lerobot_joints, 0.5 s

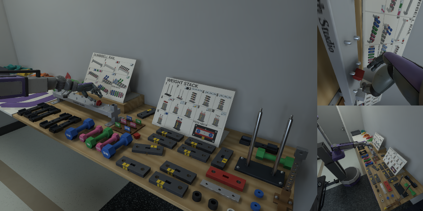R joints -1 78 91 -69 -40 22, 748 -137 129, 14 -80 -58, 99 7 14, 44, tips 15 18 122, 24 77 123, 6 78 122, -9 31 79, -18 32 70. Torso joints 621. Base. Camera -146 -1029 630, 81 42 -41, 47 -88 2
{"j1.pos": -0.6, "j2.pos": 78.1, "j3.pos": 91.3, "j4.pos": -69.3, "j5.pos": -40.4, "j6.pos": 22.1, "grip.pos": 48, "thumb_x.pos": 15.2, "thumb_y.pos": 18.0, "thumb_z.pos": 122.0, "index_x.pos": 24.2, "index_y.pos": 77.0, "index_z.pos": 122.9, "middle_x.pos": 5.9, "middle_y.pos": 77.5, "middle_z.pos": 122.4, "ring_x.pos": -8.7, "ring_y.pos": 31.5, "ring_z.pos": 78.5, "little_x.pos": -18.2, "little_y.pos": 32.3, "little_z.pos": 70.3, "t1.pos": 621.3, "forward.pos": 0.0, "left.pos": 0.0, "turn_left.pos": 0.0}

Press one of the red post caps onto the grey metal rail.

{"j1.pos": -0.3, "j2.pos": 78.2, "j3.pos": 92.9, "j4.pos": -66.0, "j5.pos": -40.3, "j6.pos": 18.7, "grip.pos": 47, "thumb_x.pos": 15.2, "thumb_y.pos": 17.9, "thumb_z.pos": 122.0, "index_x.pos": 24.2, "index_y.pos": 76.5, "index_z.pos": 123.0, "middle_x.pos": 5.8, "middle_y.pos": 77.6, "middle_z.pos": 122.4, "ring_x.pos": -8.7, "ring_y.pos": 31.3, "ring_z.pos": 78.2, "little_x.pos": -17.9, "little_y.pos": 32.5, "little_z.pos": 70.5, "t1.pos": 621.3, "forward.pos": 0.0, "left.pos": 0.1, "turn_left.pos": 0.0}
